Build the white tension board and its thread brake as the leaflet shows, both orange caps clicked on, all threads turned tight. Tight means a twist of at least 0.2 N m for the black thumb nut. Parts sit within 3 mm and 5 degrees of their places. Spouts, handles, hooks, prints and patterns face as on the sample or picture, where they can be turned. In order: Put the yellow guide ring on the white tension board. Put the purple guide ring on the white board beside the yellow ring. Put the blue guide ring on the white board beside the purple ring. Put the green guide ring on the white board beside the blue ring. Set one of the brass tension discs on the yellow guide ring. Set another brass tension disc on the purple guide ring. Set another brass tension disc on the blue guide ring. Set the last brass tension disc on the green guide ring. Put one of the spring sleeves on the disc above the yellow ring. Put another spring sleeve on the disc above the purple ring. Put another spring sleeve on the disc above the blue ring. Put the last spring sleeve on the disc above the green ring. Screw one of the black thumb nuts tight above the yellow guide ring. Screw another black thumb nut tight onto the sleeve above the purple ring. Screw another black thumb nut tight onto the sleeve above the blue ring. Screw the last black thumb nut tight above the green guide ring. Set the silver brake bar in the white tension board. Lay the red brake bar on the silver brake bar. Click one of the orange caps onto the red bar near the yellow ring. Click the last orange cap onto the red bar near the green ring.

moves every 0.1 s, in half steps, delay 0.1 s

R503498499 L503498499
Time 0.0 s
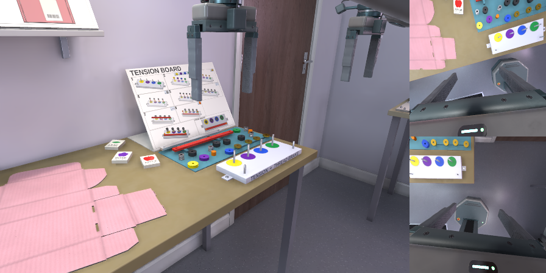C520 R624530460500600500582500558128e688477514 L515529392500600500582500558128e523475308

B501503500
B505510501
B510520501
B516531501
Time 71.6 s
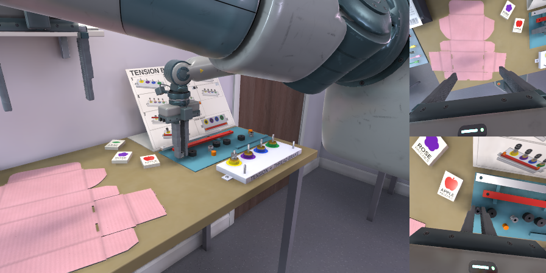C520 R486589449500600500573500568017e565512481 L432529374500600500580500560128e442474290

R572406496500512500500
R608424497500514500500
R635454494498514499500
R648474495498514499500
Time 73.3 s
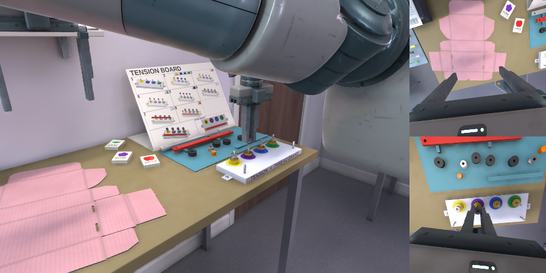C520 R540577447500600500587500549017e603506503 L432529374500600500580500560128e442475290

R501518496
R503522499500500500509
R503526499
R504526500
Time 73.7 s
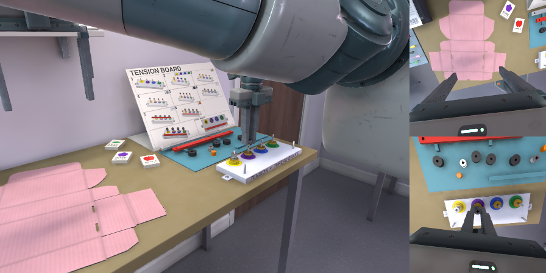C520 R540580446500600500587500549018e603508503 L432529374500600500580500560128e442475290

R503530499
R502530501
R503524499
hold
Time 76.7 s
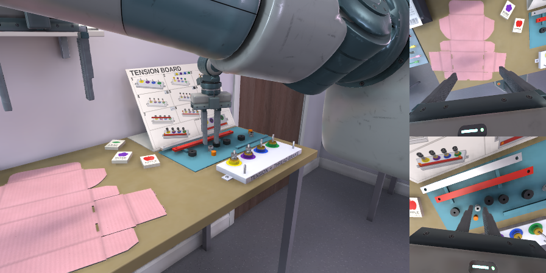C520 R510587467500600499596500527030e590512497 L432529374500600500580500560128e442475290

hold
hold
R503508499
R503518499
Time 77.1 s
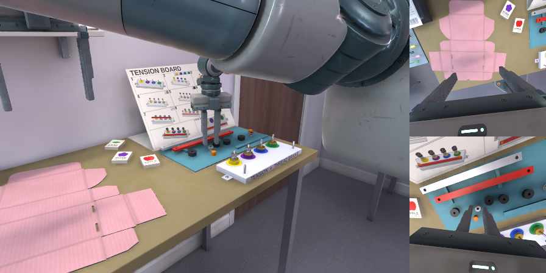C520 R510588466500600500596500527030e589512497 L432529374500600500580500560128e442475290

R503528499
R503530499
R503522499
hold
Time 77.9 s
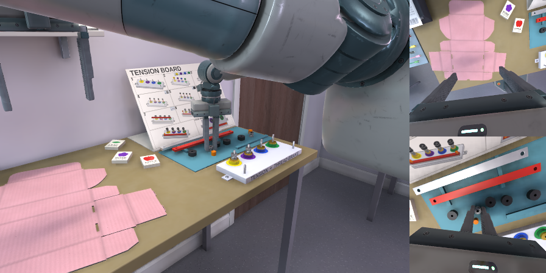C520 R510593466500600500596500527018e589516496 L432529374500600500580500560128e442475290

R502498501
R502496501
R502486501
R504472500
R509444499500498500500e503462508
R521420495500496500500
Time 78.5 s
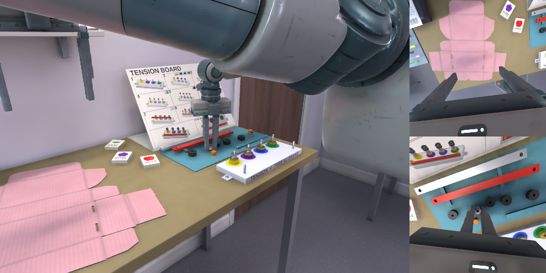C520 R510591466500600500596500527018e589513497 L432529374500600500580500560128e442475290

R547410490500494500500
R577418485500494500500
R606442481500494500500
R622464479
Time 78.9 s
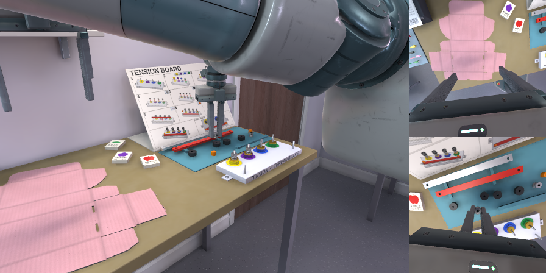C520 R518577465500600501595500530018e597505501 L432529374500600500580500560128e442475290

R630484475498494499500
R630494475
R623504475499494497500
R614510478499494497500
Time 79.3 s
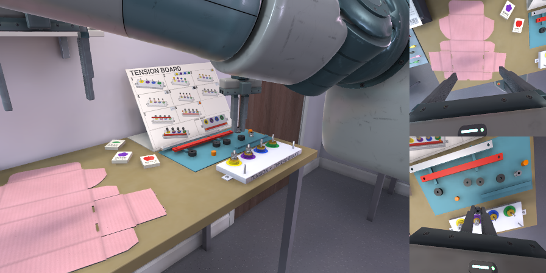C520 R536574462499600500595501532018e609504505 L432529374500600500580500560128e442475290

R588514483499494497500
R561516487
R531512493498496499500
R514508497
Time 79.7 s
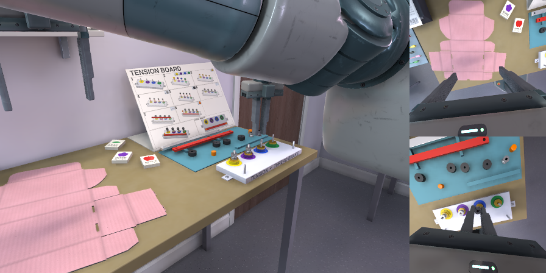C520 R552576459500600500594500535018e622506507 L432529374500600500580500560128e442475290

R505502498500498500500
hold
hold
hold
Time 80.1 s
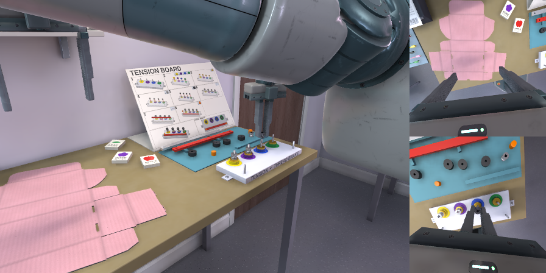C520 R553577458500600500593500536018e622506507 L432529374500600500580500560128e442475290

R503504499500500500509
R503510499
R503518499
R503522499500500500509
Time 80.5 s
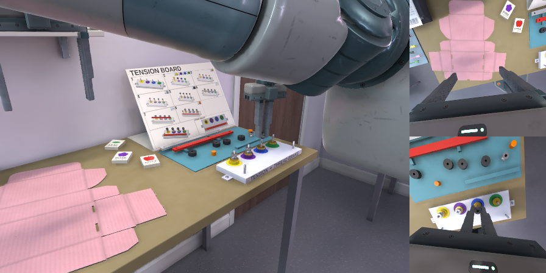C520 R553578458500600500593500536019e622507507 L432529374500600500580500560128e442475290

R503526499
R503526499
R503530499
R503530499
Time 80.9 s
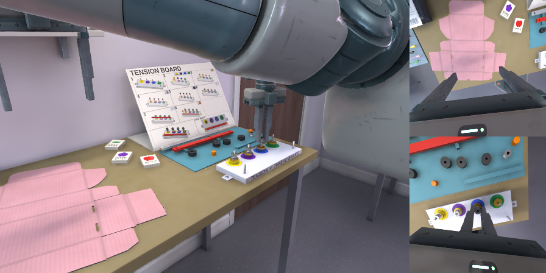C520 R553582458500600500593500536019e622509507 L432529374500600500580500560128e442475290

R503524499
hold
R502504501501500503509
hold
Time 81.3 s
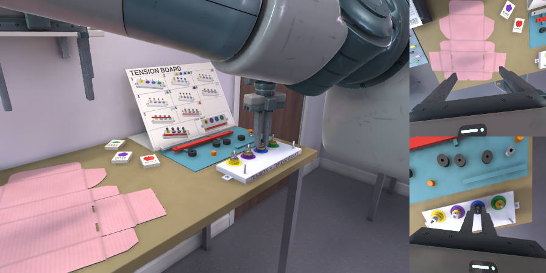C520 R553586458500600500593500536019e622512507 L432529374500600500580500560128e442475290

hold
R503500499500500500500
hold
hold
R503498499500500500510
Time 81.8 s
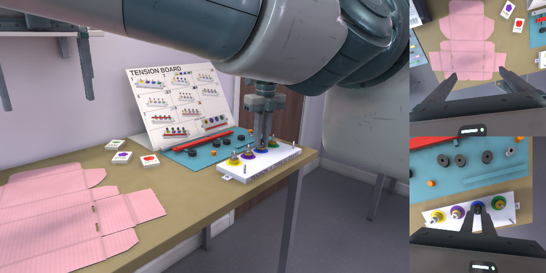C520 R553586458500600500593500536019e622512507 L432529374500600500580500560128e442475290

hold
hold
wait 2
R502486501500498500500e497486501
R503472503500496500500e497476501
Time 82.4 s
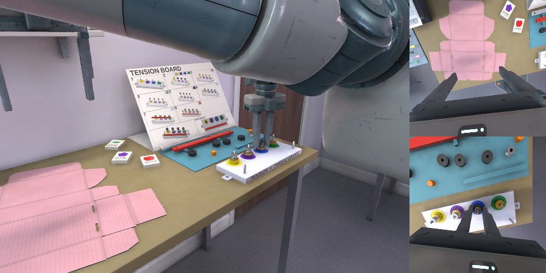C520 R553586458500600500593500536029e622512507 L432529374500600500580500560128e442475290

R501448520500494500500e509458505
R502434544500492500500
R501440580500492500500
R501456608500492500500
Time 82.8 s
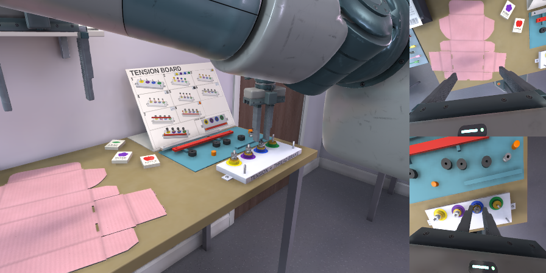C520 R553580461500600500592500539029e623507507 L432529374500600500580500560128e442475290

R500476627500494500500
R502492634500494500503
R501506636500492500500
R501522631500492500500
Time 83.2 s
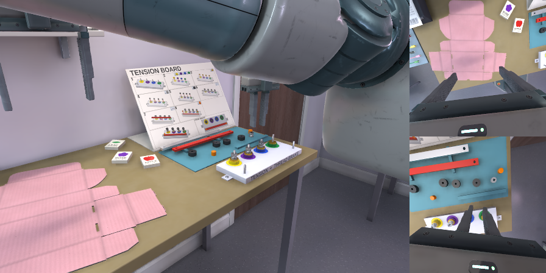C520 R552574482500600500590500543032e634503508 L432529374500600500580500560128e442475290

R501544614502492501500
R501562592502492501500
R503566559502492501500
R503554531502492501500e501522498
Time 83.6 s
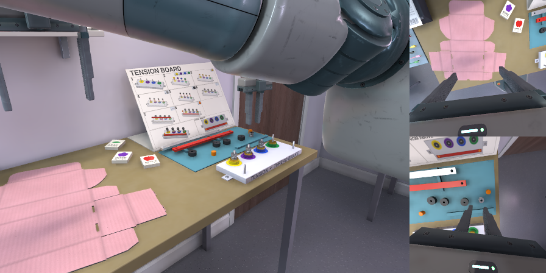C520 R552582501500600499588500548032e636507508 L432529374500600500580500560128e442475290

R503534510
hold
hold
hold
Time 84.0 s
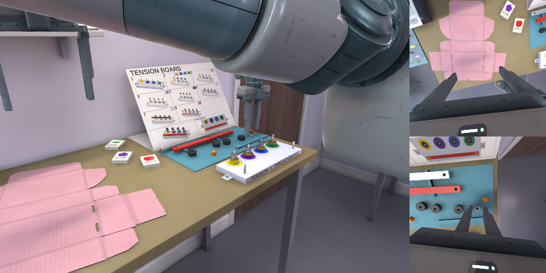C520 R552587503500600499587500550032e636508508 L432529374500600500580500560128e442475290

hold
R503510499
R503520499
R503530497
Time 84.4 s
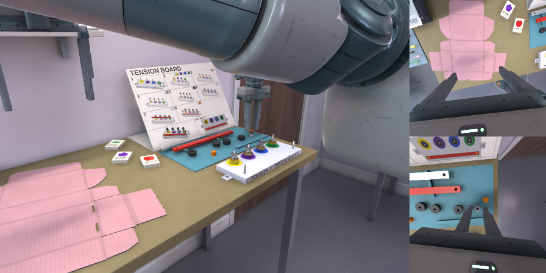C520 R552589503500600500587500550032e636509508 L432529374500600500580500560128e442475290

R501530496
R501522496
hold
hold
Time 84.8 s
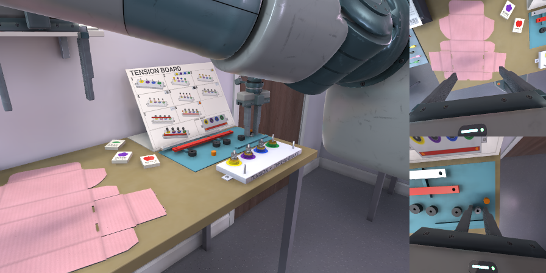C520 R552593503500600500587500550032e636511507 L432529374500600500580500560128e442475290

R503498499502500501468
hold
hold
R502498501
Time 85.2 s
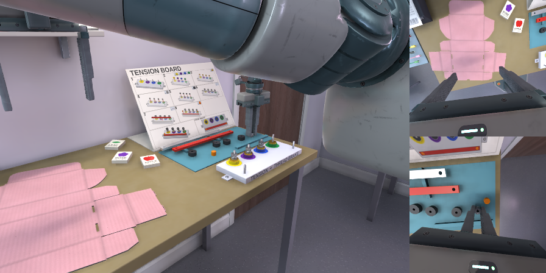C520 R552593503500600501587500550017e636511507 L432529374500600500580500560128e442475290

R502496501
R502486501
R503468499
R505438491500490500500
R510414480500482500500
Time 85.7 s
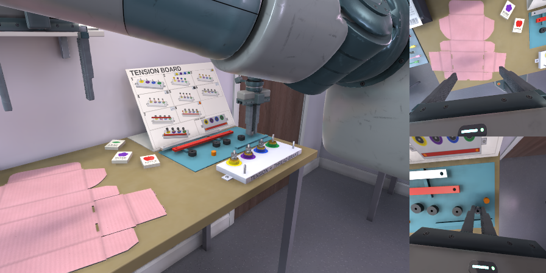C520 R552589503500600501586500551017e636509508 L432529374500600500580500560128e442475290

R521408452498474499500
R535420421498470499500
R545446395498470499500e525470501
R552470383500470500500
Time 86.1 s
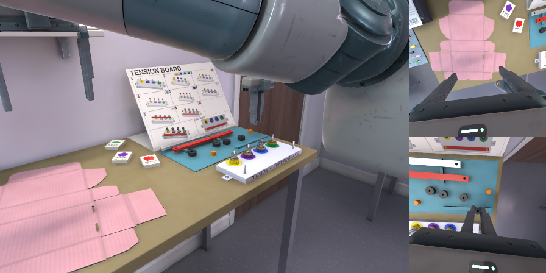C520 R555577495500600501578500562017e639504508 L432529374500600500580500560128e442475290

R551492380498470499500
R549506386498470499500
R537514411498470499500
R526518439498470499500
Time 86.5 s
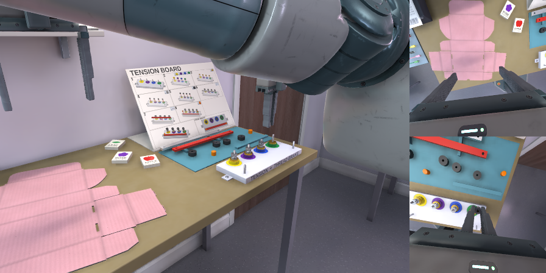C520 R564575474500600501565500576017e642503508 L432529374500600500580500560128e442475290

R514514469498478499500
R508508486
hold
hold
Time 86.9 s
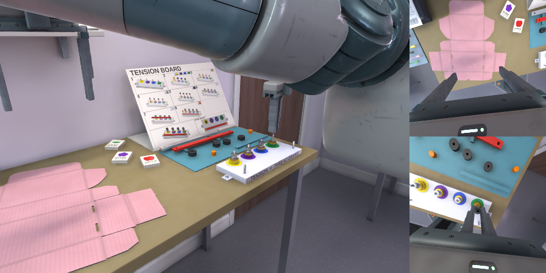C520 R565577470500600500558500582017e641504508 L432529374500600500580500560128e442475290

hold
R503504499500500500509
R503510497
R503518497
R501522498500500500509
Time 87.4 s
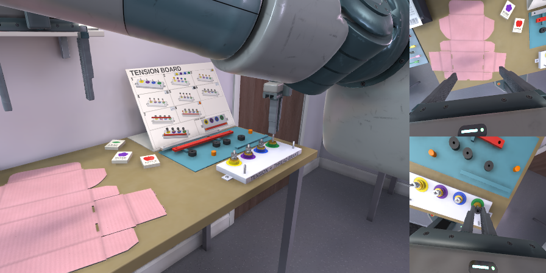C520 R565579470500600500557500582017e641505508 L432529374500600500580500560128e442475290

R503526499
R503528499
R503530499
R502530501
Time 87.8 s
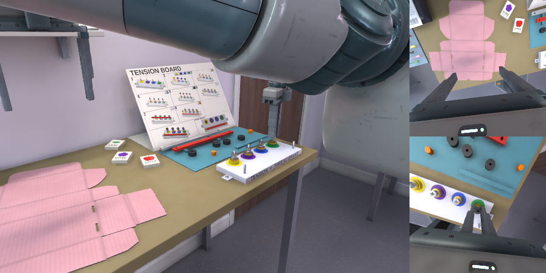C520 R565583470500600500557500582018e641507508 L432529374500600500580500560128e442475290

R502522501
hold
R503504499502500501509
hold
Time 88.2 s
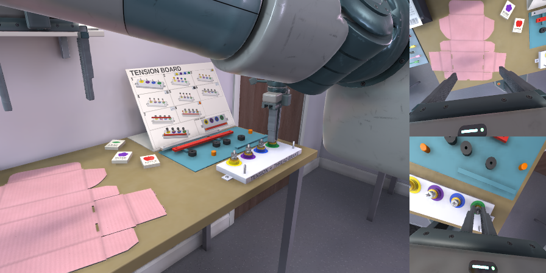C520 R565586470500600500557500582018e641510507 L432529374500600500580500560128e442475290

hold
hold
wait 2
R503500499500500500512
hold
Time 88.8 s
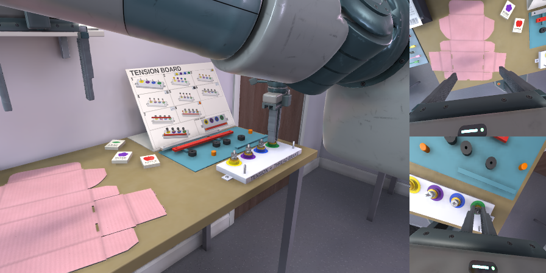C520 R565586470500600501557499582018e641510507 L432529374500600500580500560128e442475290

hold
R502498501
R502490501499496502500
R502476501499486502500e502482501
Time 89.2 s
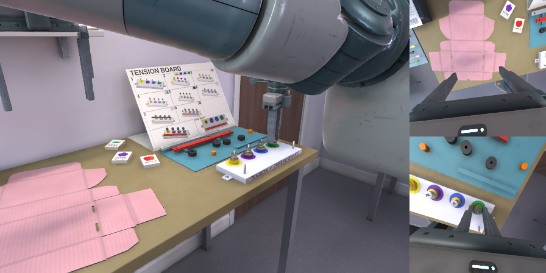C520 R565586470500600501557499582030e641510507 L432529374500600500580500560128e442475290

R489456502500476500500e490468505
R464438503500470500500e464458505
R431436507500468500504e429458505
R397450512500468500500 Le499504502
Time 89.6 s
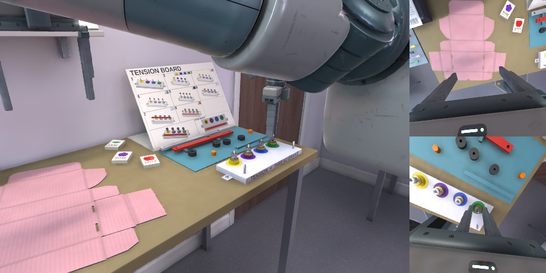C520 R562579470500600500546500589030e639506508 L432529374500600500580500560128e442474290

R374470515500466500503
R361484517500466500500
R361500517500468500500
R361512517500468500500
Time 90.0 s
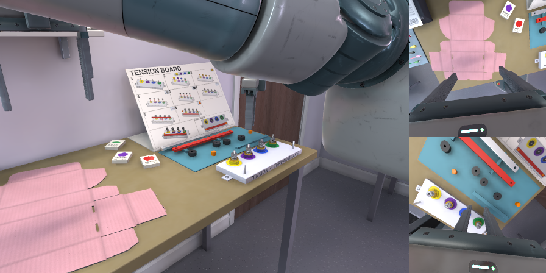C520 R539574473501600500527500596037e616501507 L432529374500600500580500560128e442475290

R369530516501468503504
R385554513501468503500
R415566510501468503500
R450564508501468503500
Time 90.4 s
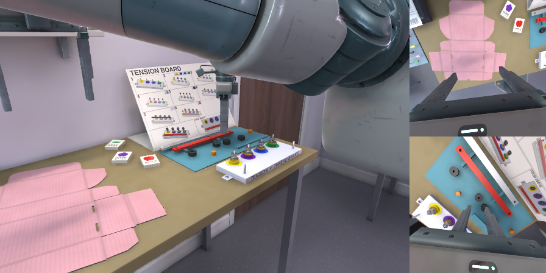C520 R519581475501600500509500600041e599505502 L432529374500600500580500560128e442475290

R479548505501474503500
R495526502501484503500
R502510501
hold
